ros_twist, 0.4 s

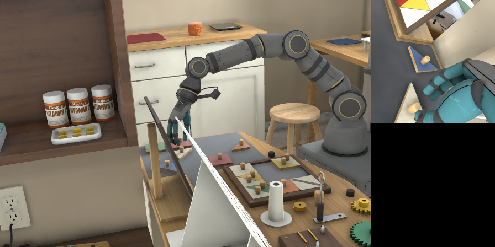R 612 -94 49, 0 0 -100, 92 38 0, 23, tips 12 22 105, 20 57 105, 6 57 105. Base. Camera 1101 1042 568, -38 -85 -35, -90 43 -7

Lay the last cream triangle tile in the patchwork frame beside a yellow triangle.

twist: {linear: {x: -0.002, y: 0.003, z: -0.034}, angular: {x: 0.00, y: 0.00, z: 0.00}}
gripper: {position: 0.018}
thumb: {thumb_x: 0.000, thumb_y: 0.009, thumb_z: 0.000}
index: {index_x: 0.000, index_y: -0.007, index_z: -0.001}
middle: {middle_x: 0.000, middle_y: -0.007, middle_z: 0.001}
cmd_vel: {linear: {x: 0.000, y: 0.000}, angular: {z: 0.000}}
